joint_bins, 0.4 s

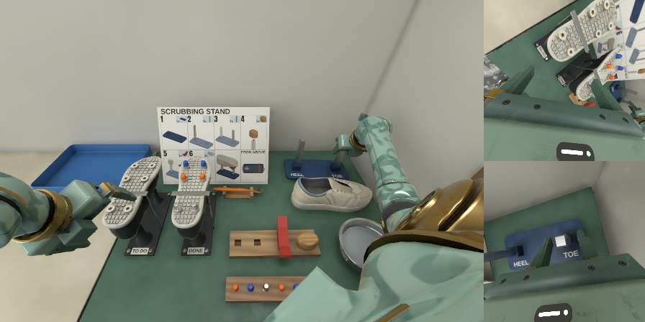R joints 8 42 42 73 55 -86 22, 365 -743 912, 41 -34 -85, -65 -76 -1, 48. L joints 108 29 -109 117 87 -63 123, 465 28 1060, 37 -33 -87, 10 -92 39, 110. Torso joints 381. Base. Head -38 42. Camera 117 -51 1425, 59 -45 -67, -61 -79 0

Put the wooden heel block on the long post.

114 132 146 158 176 79 121 184 128 128 128 128 128 128 128 255 128 128 128 128 128 128
